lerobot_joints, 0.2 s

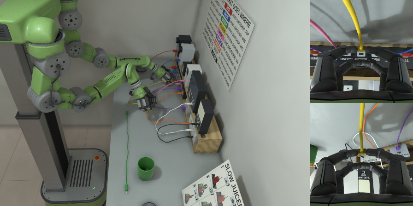R joints -40 -21 64 59 -3 -109 15, 514 -38 124, 54 -36 -77, 56 83 0, 14, tips 18 -13 130, 18 17 131, -18 5 131, -18 -5 131. L joints 20 0 41 40 43 -37 -121, 697 348 41, 82 0 -57, 0 100 0, 14, tips 18 15 131, 18 -16 130, -18 -4 130, -18 7 130. Torso joints 802. Base. Camera 368 -1008 1070, 12 73 -68, 99 -8 9
{"right_j1.pos": -39.9, "right_j2.pos": -21.0, "right_j3.pos": 64.4, "right_j4.pos": 59.4, "right_j5.pos": -3.3, "right_j6.pos": -108.8, "right_j7.pos": 14.5, "right_grip.pos": 11, "right_thumb_x.pos": 18.0, "right_thumb_y.pos": -13.4, "right_thumb_z.pos": 130.3, "right_index_x.pos": 18.4, "right_index_y.pos": 16.7, "right_index_z.pos": 130.7, "right_middle_x.pos": -18.4, "right_middle_y.pos": 4.6, "right_middle_z.pos": 131.3, "right_ring_x.pos": -18.4, "right_ring_y.pos": -5.0, "right_ring_z.pos": 131.0, "left_j1.pos": 20.2, "left_j2.pos": 0.2, "left_j3.pos": 41.1, "left_j4.pos": 40.0, "left_j5.pos": 42.5, "left_j6.pos": -36.9, "left_j7.pos": -121.3, "left_grip.pos": 11, "left_thumb_x.pos": 18.2, "left_thumb_y.pos": 14.8, "left_thumb_z.pos": 130.6, "left_index_x.pos": 18.4, "left_index_y.pos": -15.7, "left_index_z.pos": 130.3, "left_middle_x.pos": -18.4, "left_middle_y.pos": -3.6, "left_middle_z.pos": 130.4, "left_ring_x.pos": -18.4, "left_ring_y.pos": 6.6, "left_ring_z.pos": 130.0, "t1.pos": 802.4, "forward.pos": 0.0, "left.pos": 0.0, "turn_left.pos": 0.0}

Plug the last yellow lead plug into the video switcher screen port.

{"right_j1.pos": -39.9, "right_j2.pos": -21.0, "right_j3.pos": 64.4, "right_j4.pos": 59.4, "right_j5.pos": -3.3, "right_j6.pos": -108.8, "right_j7.pos": 14.6, "right_grip.pos": 0, "right_thumb_x.pos": 19.1, "right_thumb_y.pos": 3.3, "right_thumb_z.pos": 119.1, "right_index_x.pos": 14.4, "right_index_y.pos": -9.3, "right_index_z.pos": 112.6, "right_middle_x.pos": -18.4, "right_middle_y.pos": -21.4, "right_middle_z.pos": 109.8, "right_ring_x.pos": -18.4, "right_ring_y.pos": 20.5, "right_ring_z.pos": 110.5, "left_j1.pos": 20.2, "left_j2.pos": 0.2, "left_j3.pos": 41.0, "left_j4.pos": 40.0, "left_j5.pos": 42.6, "left_j6.pos": -36.9, "left_j7.pos": -121.3, "left_grip.pos": 0, "left_thumb_x.pos": 18.3, "left_thumb_y.pos": 7.4, "left_thumb_z.pos": 126.4, "left_index_x.pos": 20.4, "left_index_y.pos": -2.8, "left_index_z.pos": 123.2, "left_middle_x.pos": -18.4, "left_middle_y.pos": 8.7, "left_middle_z.pos": 122.2, "left_ring_x.pos": -18.4, "left_ring_y.pos": -5.4, "left_ring_z.pos": 122.8, "t1.pos": 802.4, "forward.pos": 0.0, "left.pos": 0.0, "turn_left.pos": 0.0}
